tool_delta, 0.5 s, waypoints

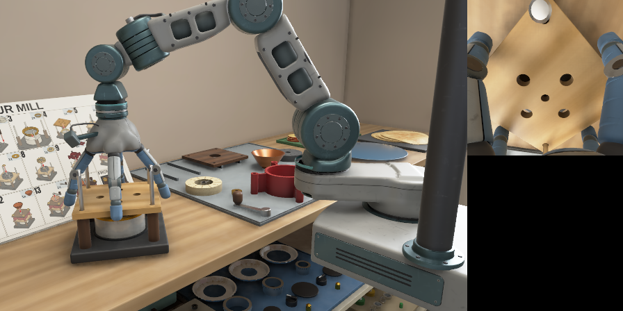R -233 297 810, 0 100 0, -22 0 98, 160, tips 0 -94 157, 93 0 157, 0 93 158, -94 0 158. Base. Camera 397, 0 26 97, 100 0 0

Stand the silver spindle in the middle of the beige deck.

R484511411500500499488t500512500i487500500m500488500r512500500 B500500500
